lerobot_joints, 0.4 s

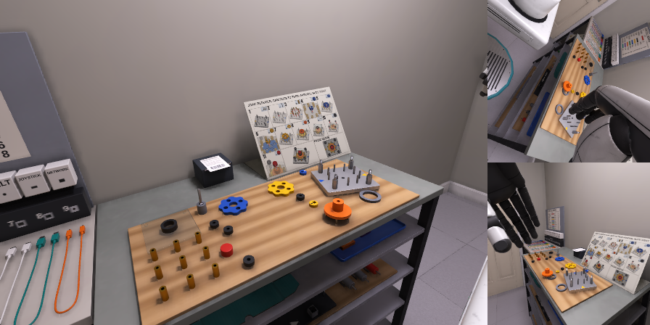R joints 86 3 112 -119 -94 42, 211 -417 1126, 27 -36 -89, 50 85 -19, 136, tips 21 -15 175, 30 148 177, 6 149 178, -18 150 173, -40 147 146. Torso joints 595. Base. Camera 187 414 1257, 71 -56 -42, -65 -76 -8
{"j1.pos": 85.6, "j2.pos": 3.2, "j3.pos": 112.4, "j4.pos": -119.2, "j5.pos": -94.2, "j6.pos": 42.2, "grip.pos": 100, "thumb_x.pos": 21.3, "thumb_y.pos": -15.5, "thumb_z.pos": 175.3, "index_x.pos": 29.9, "index_y.pos": 148.5, "index_z.pos": 177.0, "middle_x.pos": 5.6, "middle_y.pos": 149.2, "middle_z.pos": 177.9, "ring_x.pos": -17.8, "ring_y.pos": 149.7, "ring_z.pos": 172.7, "little_x.pos": -39.9, "little_y.pos": 147.1, "little_z.pos": 145.8, "t1.pos": 595.0, "forward.pos": 0.0, "left.pos": 0.0, "turn_left.pos": 0.0}

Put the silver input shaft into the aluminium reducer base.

{"j1.pos": 74.7, "j2.pos": 0.0, "j3.pos": 117.1, "j4.pos": -111.7, "j5.pos": -89.9, "j6.pos": 19.0, "grip.pos": 100, "thumb_x.pos": 21.2, "thumb_y.pos": -15.4, "thumb_z.pos": 175.3, "index_x.pos": 29.9, "index_y.pos": 148.4, "index_z.pos": 177.0, "middle_x.pos": 5.6, "middle_y.pos": 149.1, "middle_z.pos": 178.0, "ring_x.pos": -17.8, "ring_y.pos": 149.7, "ring_z.pos": 172.7, "little_x.pos": -39.9, "little_y.pos": 147.0, "little_z.pos": 145.9, "t1.pos": 595.0, "forward.pos": -0.1, "left.pos": 0.0, "turn_left.pos": 0.0}
